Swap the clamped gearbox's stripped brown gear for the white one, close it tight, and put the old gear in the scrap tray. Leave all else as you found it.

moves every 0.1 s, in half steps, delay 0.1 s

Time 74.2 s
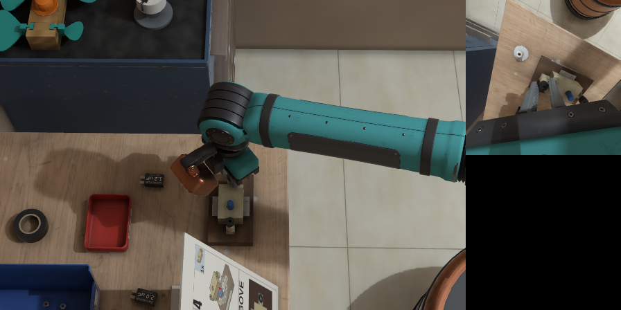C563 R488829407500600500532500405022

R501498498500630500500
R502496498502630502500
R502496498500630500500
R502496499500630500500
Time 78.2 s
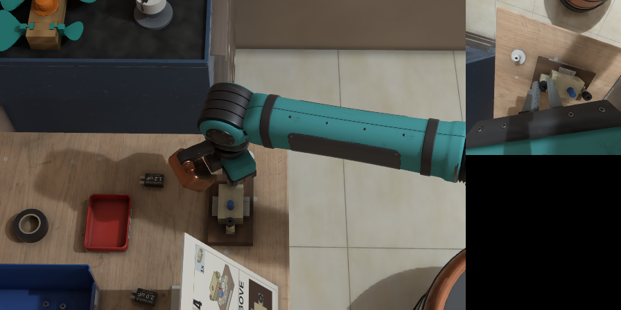C563 R488829407500600500564500423016

R503498497500370500500
R503498497500370500500
R504498498500370500500
R503498497499370498500
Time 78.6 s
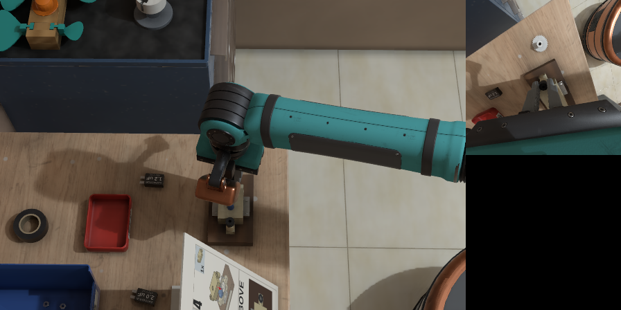C563 R488829407499600500600501493016

R502498498500370498500
R502498498500376498500
R503498499500414500500
R504498498500458500500
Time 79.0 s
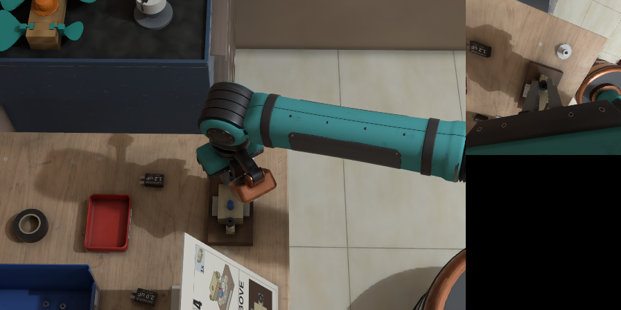C563 R488829407500600500577500564016

hold
hold
hold
R501496498500500500500
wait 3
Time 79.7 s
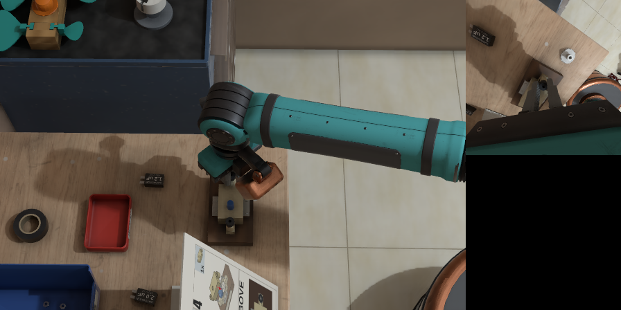C563 R488829407500600500575500566016

R501496498500500500510
R501496498500500500506
hold
R503498497
R504498498500518500500
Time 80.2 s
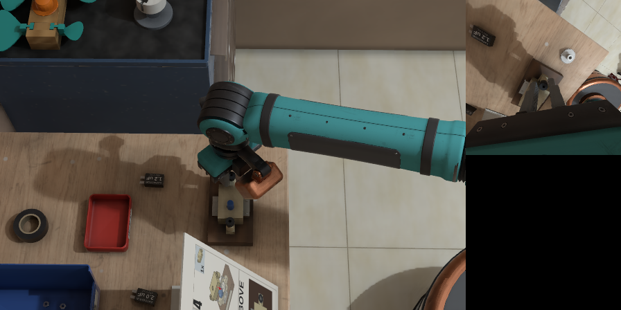C563 R488829407500600500575500566022

R504498498500560500500
R503498500500600500500
R501498498500624500500
R501498498500630500500
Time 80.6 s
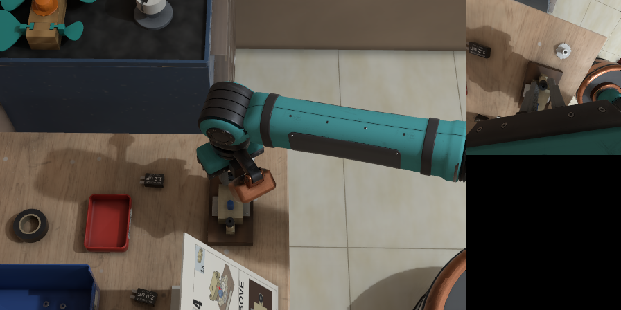C563 R488829407500600500595500532022

R502496498500630500500
R502496498500630500500
R504496497500630500500
R503498497501632502500
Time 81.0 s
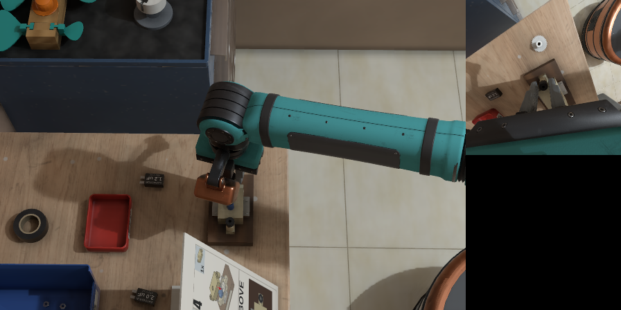C563 R488829407500600500588500453022

R503498498501630502500
R501498499501630501500
R501496498500630500500
R501498498500632500500
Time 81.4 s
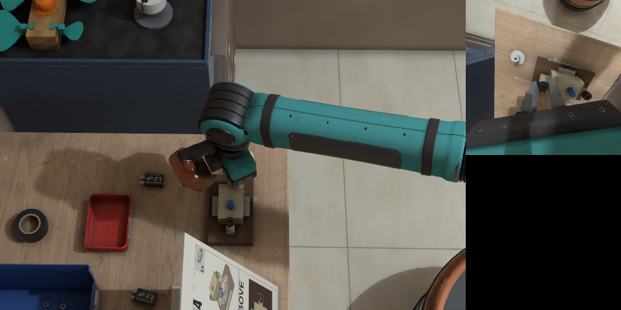C563 R488829407500600500526500404022

R502496498500632500500
R502496498500630500500
R502496500500630500500
R502498499502630499500
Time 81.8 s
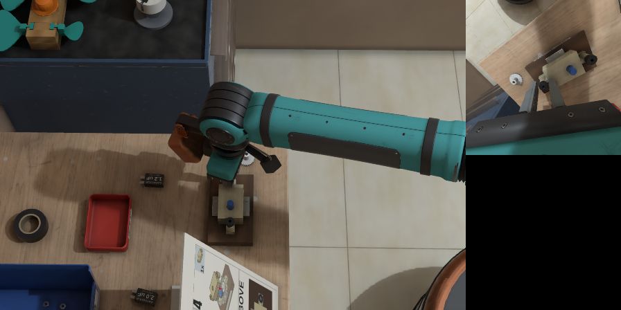C563 R488829407500600500448500415022

R502498499502630499500
R503498497500630500500
R502496497500630500500
R503496499500632500500
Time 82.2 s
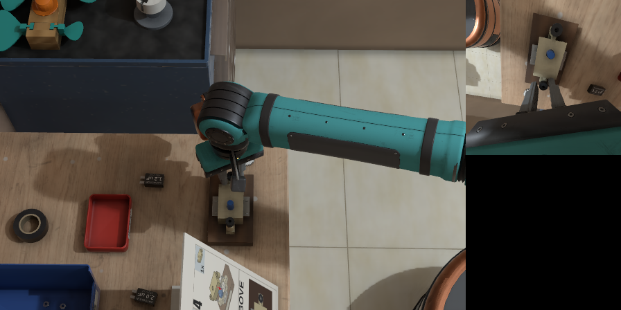C563 R488829407500600499401500489022

R502498498502632500500
R502498500502630500500
R501498497500630500500
R502496499500614500500
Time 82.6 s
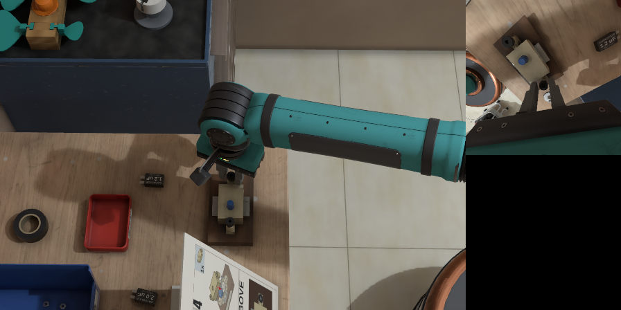C563 R488829407500600500418500557022

R502498499500572500500
hold
R501496498500506500500
hold
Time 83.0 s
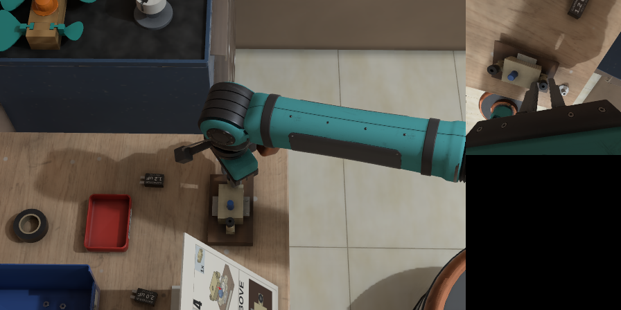C563 R488829407500600500449500586022

hold
R504498498500500500489
hold
hold
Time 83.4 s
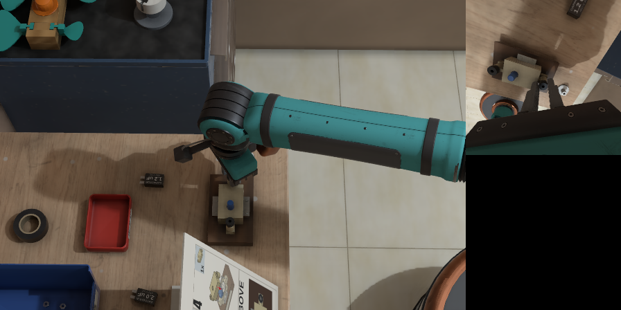C563 R488829407500600500449500586016

hold
R503498499500482500500
R503498499500440500500
R501498498500400500500
R501498498500376500500
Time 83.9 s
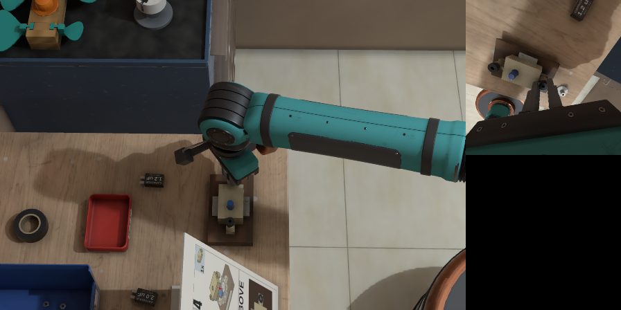C563 R488829407500600500426500567016

R503498497500370500500
R503498498500370500500
R503498497500370500500
R502498498500370500500
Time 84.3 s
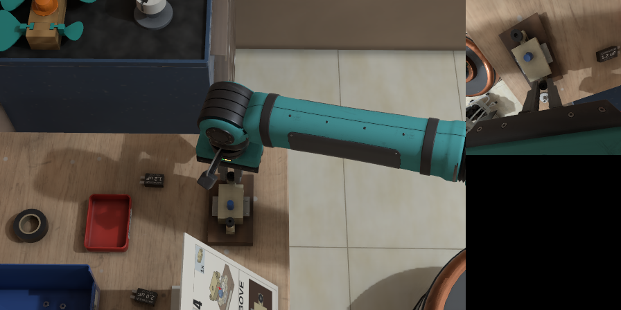C563 R488829407500600500400500503016

R502498498500370500500
R502498499500370500500
R504498497500368500500
R504498498500368500500
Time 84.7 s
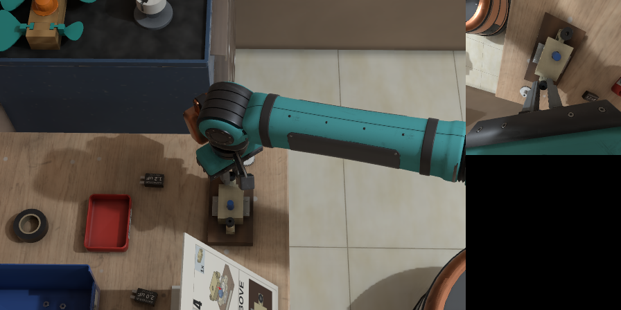C563 R488829407500600500429500429016

R503498497500368500500
R504498498500370500500
R504498499500370500500
R504498498498370500500
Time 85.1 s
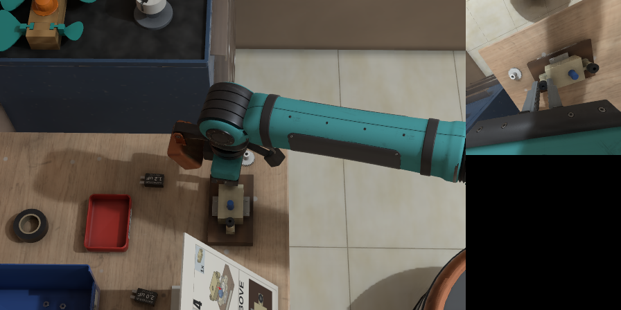C563 R488829407500600501514501401016

R502498498498370500500
R503498499500370500500
R503498499501370498500
R504498498501370499500
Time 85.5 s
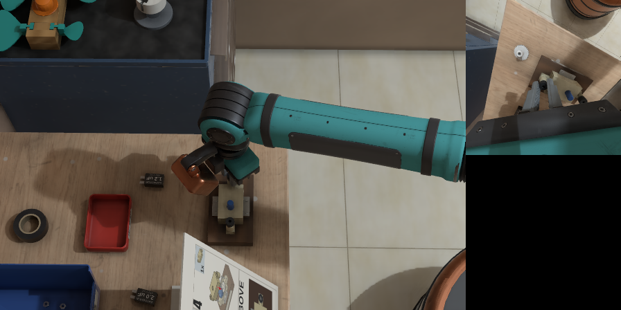C563 R488829407499600500575501434016

R503498498502368499500
R504498498500368500500
R504498499500368498500
R502498498500370498500
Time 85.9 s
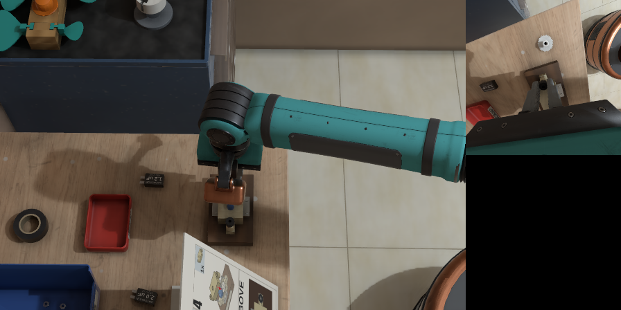C563 R488829407499600500600501509016

R502498498500388498500
R503498499500428500500
hold
hold
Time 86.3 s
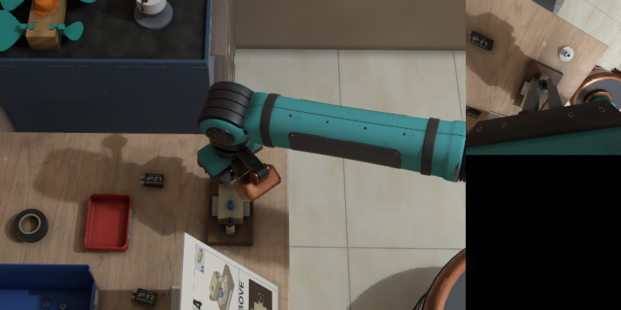C563 R488829407500600500575500566016

hold
R503498500500500500510
R503498500501500498506
R501498498501504498500
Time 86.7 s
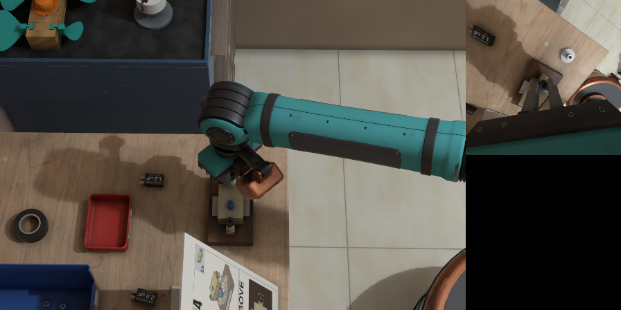C563 R488829407500600500575500566024

R503498497500538500500
R503496497500580500500
R502496497502616501500
R501496498502628501500
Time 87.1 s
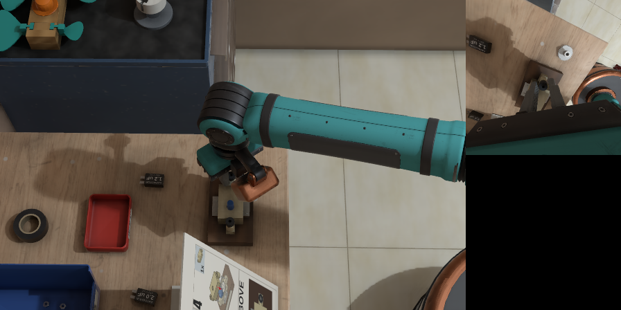C563 R488829407500600500591500541022

R501498498500630500500
R502498498500630500500
R502498500500630500500
R502498499501632502500
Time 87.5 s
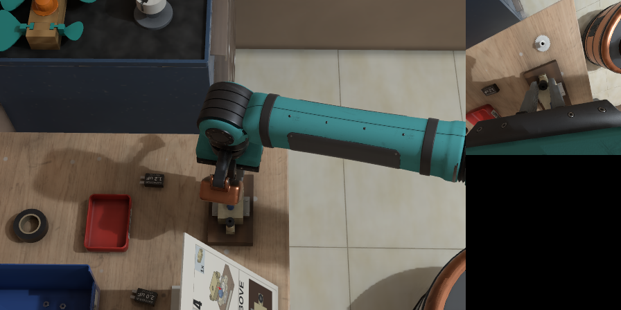C563 R488829407501600500593499462022

R504496498501632502500
R503496497501630502500
R502496497500630500500
R501498498500630500500
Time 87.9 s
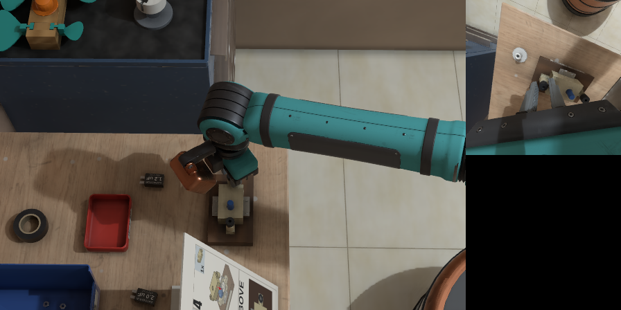C563 R488829407500600500526500403022

R502498499500632500500
R502498498502630500500
R502496498502630500500
R501496497502630499500
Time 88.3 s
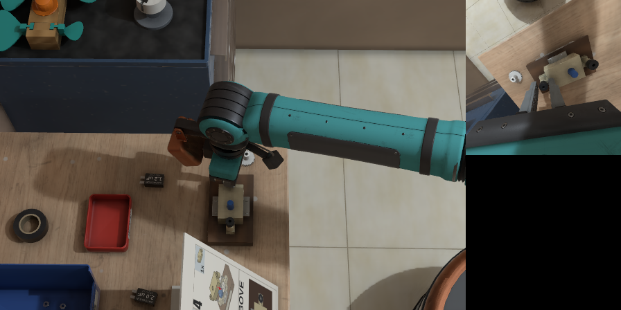C563 R488829407500600500448500415022

R502496499500630500500
R501498499501630501500
R501498498502630501500
R502498496502632501500
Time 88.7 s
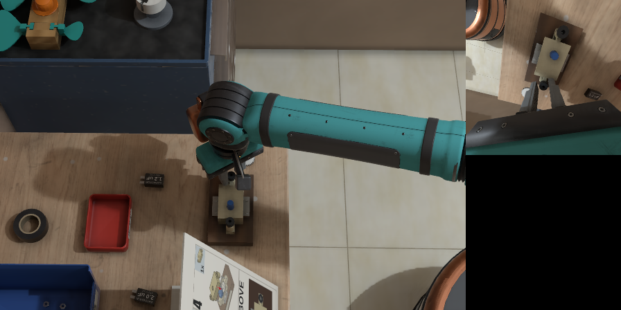C563 R488829407500600500405500469022

R502498498500632500500
R502496498500630500500
R502496500500630500500
R502496499500628500500
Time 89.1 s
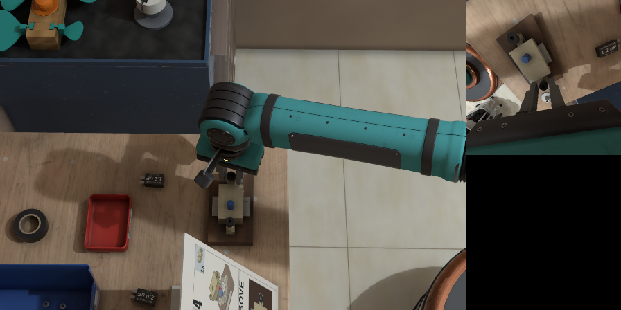C563 R488829407500600500413500548022

R502498499500594500500
R501498499500550500500
hold
hold
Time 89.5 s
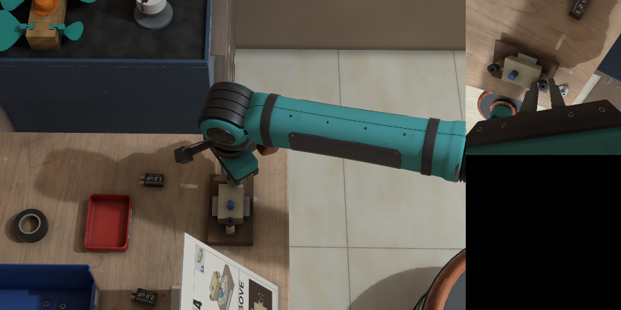C563 R488829407500600500448500586022

hold
R504496498500500500489
hold
hold
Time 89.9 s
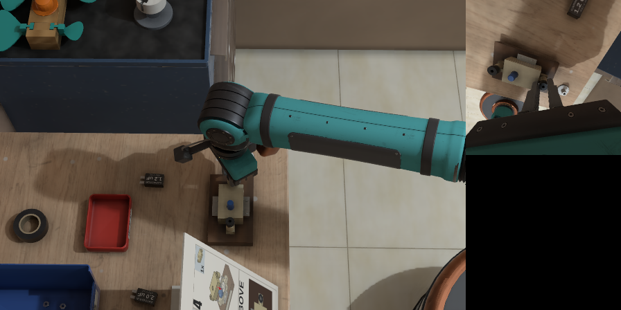C563 R488829407500600500449500586016

hold
R503496499500482500500
R503496499500440500500
R503496499500400500500
R502496497500376500500
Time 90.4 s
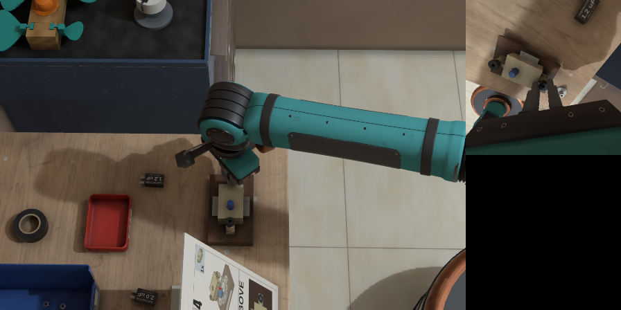C563 R488829407500600500419500559016

R503496497500372500500
R503496498500370500500
R504496499500370500500
R502496498500368500500
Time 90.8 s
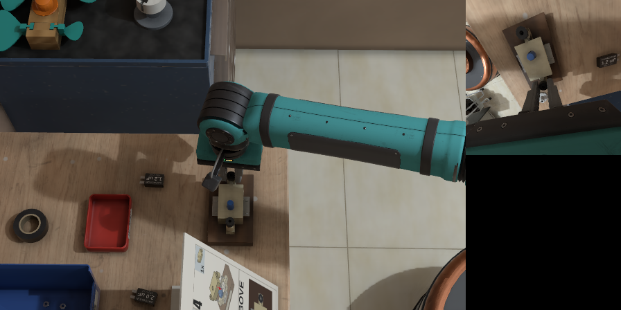C563 R488829407500600500400500493016

R502496498500370500500
R502496499500370500500
R504494497500370500500
R504494498500368500500
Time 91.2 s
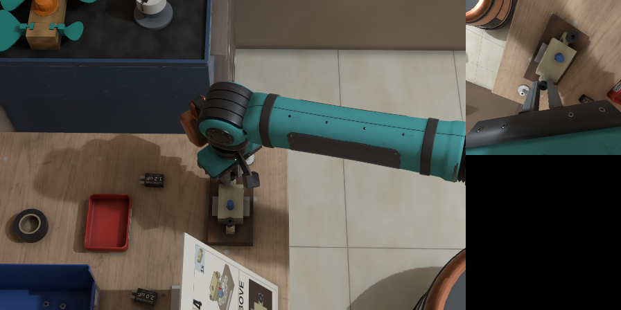C563 R488829407500600500437500422016

R503494497500368500500
R504494498500370500500
R503494497500370500500
R504494498500370500500
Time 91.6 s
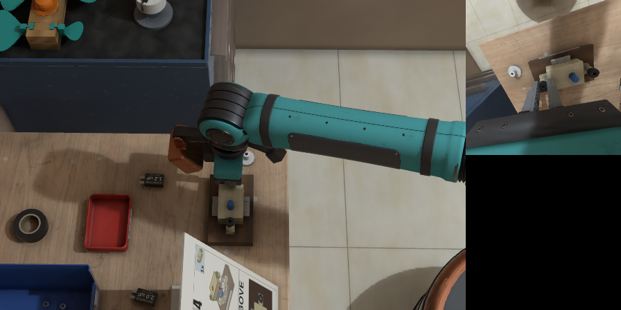C563 R488829407500600500523500403016

R502494498500368500500
R503494499498370499500
R503494499498370499500
R504494498499370499500
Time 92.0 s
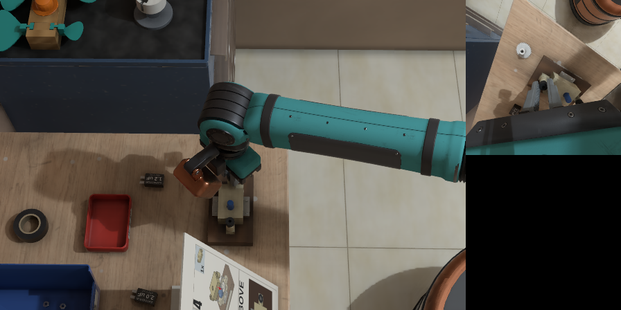C563 R488829407500600500581500442016

R503494498500368500500
R504492498500368500500
R503492497500370500500
R502492498500370500500
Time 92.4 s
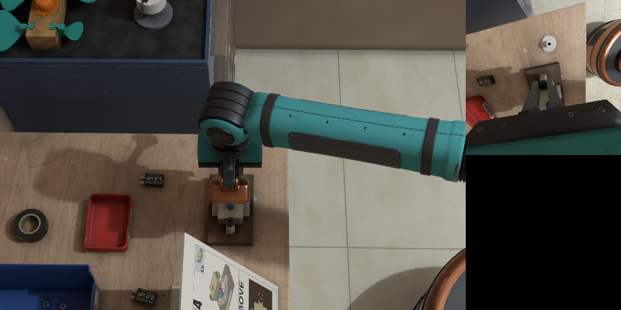C563 R488828407500600500596500529016

R502496498500386500500
R500500500501428498500
hold
R501498498
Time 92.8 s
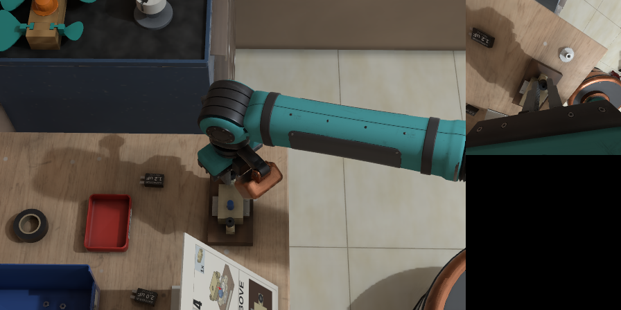C563 R488829407501600500576500565016

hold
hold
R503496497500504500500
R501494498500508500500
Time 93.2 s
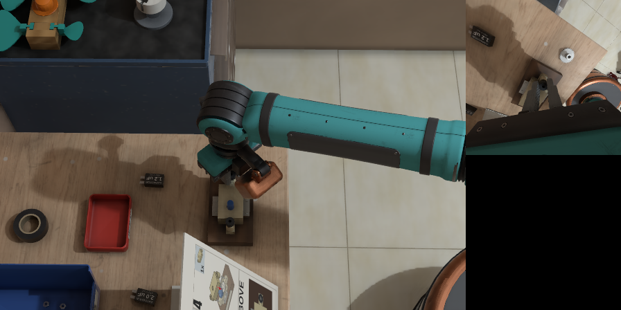C563 R488828407501600500577500564016

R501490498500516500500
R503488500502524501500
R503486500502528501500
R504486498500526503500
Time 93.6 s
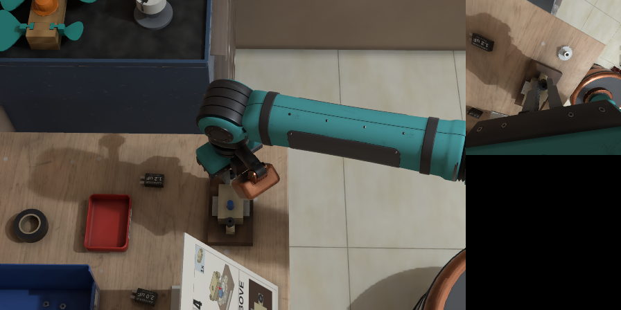C563 R488827407500600500584499555016

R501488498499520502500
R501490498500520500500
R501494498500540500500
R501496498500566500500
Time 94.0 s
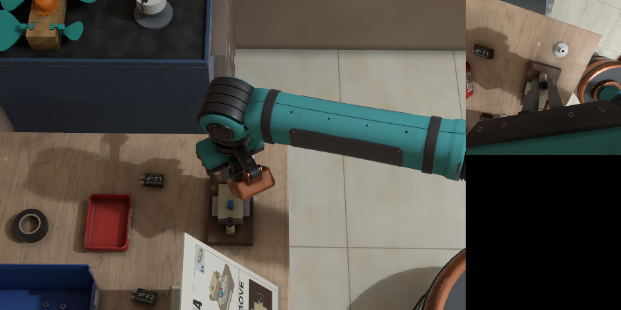C563 R488826407500600500591500541016

R503496497500586500500
R503496499500586500500
R508498501500564500500
R514498502500540502500
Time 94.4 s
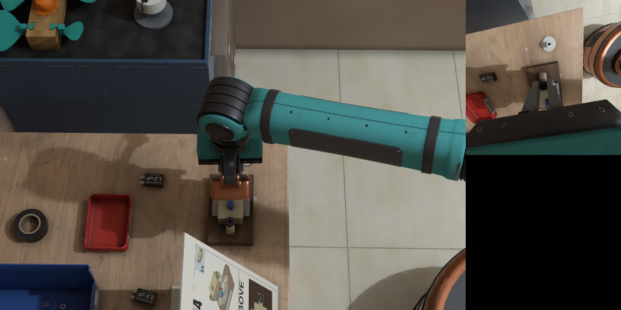C563 R488826407500600500599500489016

R527498506500526502500
R536500510500528502500
R536508512500534500500
R531516510500538500500
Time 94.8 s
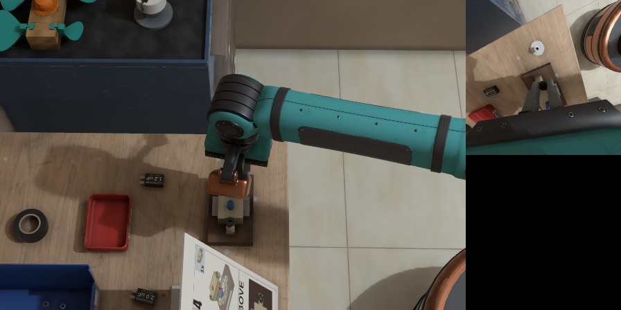C563 R494827409499600500596501471016

R520528505501538498500
R511536501502536499500
R504540498500528500500
R502538499500520500500
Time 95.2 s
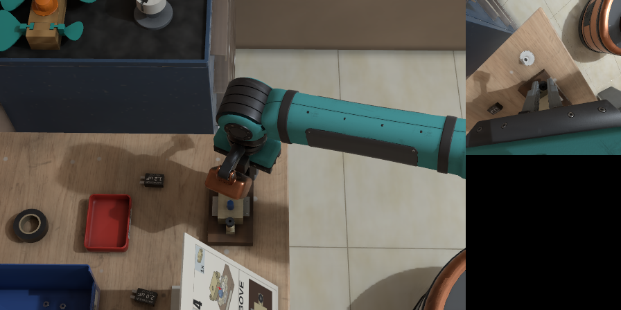C563 R496834410500600500588500452016

R502528499500512500500
R502520499
hold
R503502498
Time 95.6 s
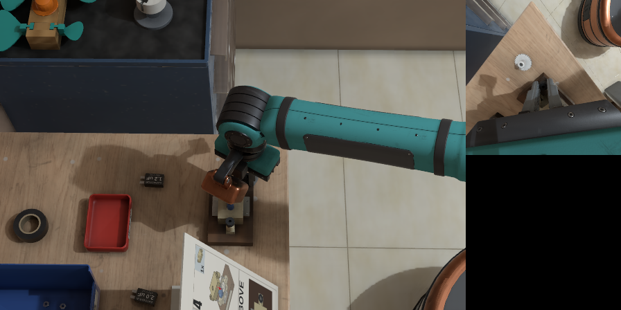C563 R496837410500600500586500448016

hold
hold
R502498499500500500510
R502498499500500500508
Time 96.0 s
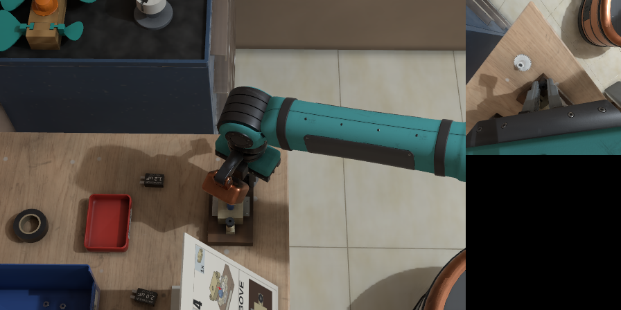C563 R496837410500600500586500448026

hold
hold
R501488497
R501472497
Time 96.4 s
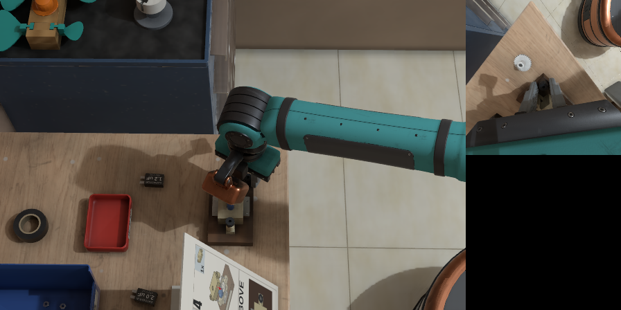C563 R496837410500600500586500448024

R501444495500502500500
R500418493500504500500
R496416479500512500500
R489438460500526500500
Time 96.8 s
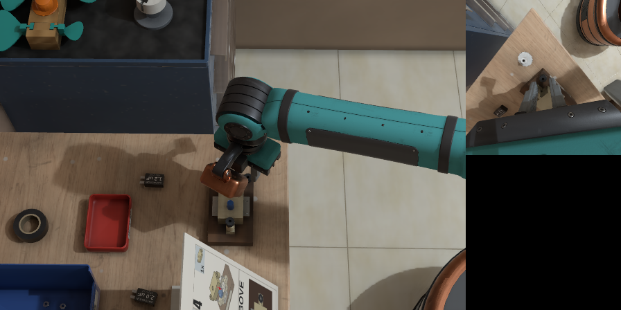C563 R495826409500600500584500446024

R484468441500538500500
R483488434500544500500
R482494433501544502500
R483498431501544501500
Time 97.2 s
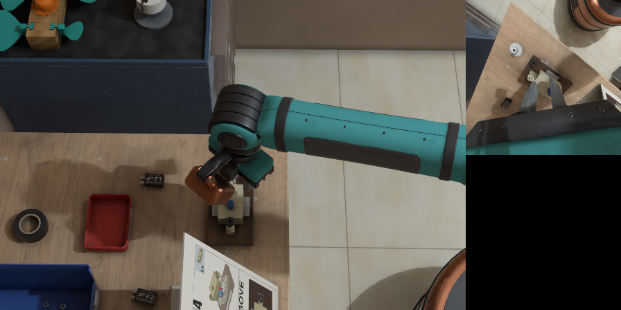C563 R492822398500600500568500427024

R482498434499544501500
R484500438499542502500
R485498448499536502500
R490498459500526500500
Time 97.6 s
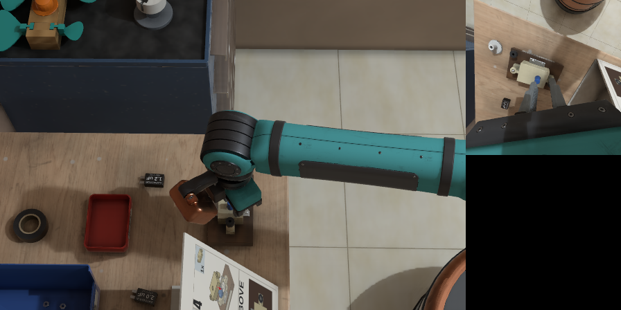C563 R489822387500600500547500412024

R494498474500538500500
R497498488500570500500
R500498496500602500500
R502498499500618500500
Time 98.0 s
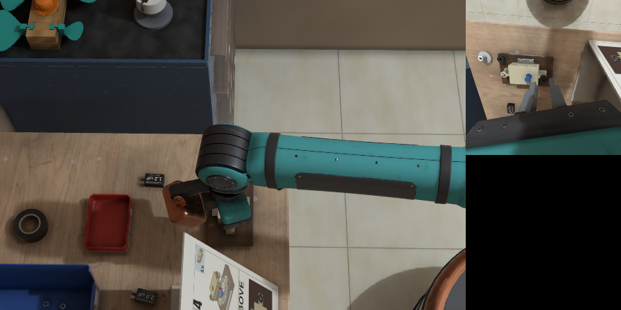C563 R487822384500600500511500401024

R502498498500622500500
R504498500500622502500
R502496499501622502500
R502496499500622500500
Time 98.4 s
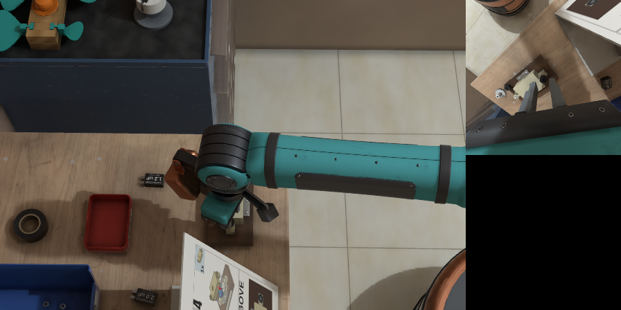C563 R488822384500600500439500421024

R502498499500622500500
R501498499500622500500
R503498499500622500500
R503496499500622500500
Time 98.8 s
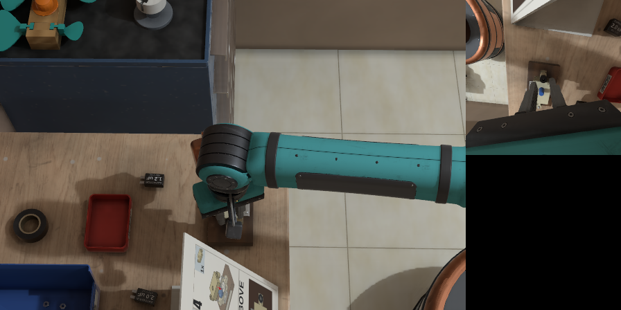C563 R488822384500600500401500485024

R502498498500622500500
R502498498500622500500
R502498500500622500500
R502498499500622500500
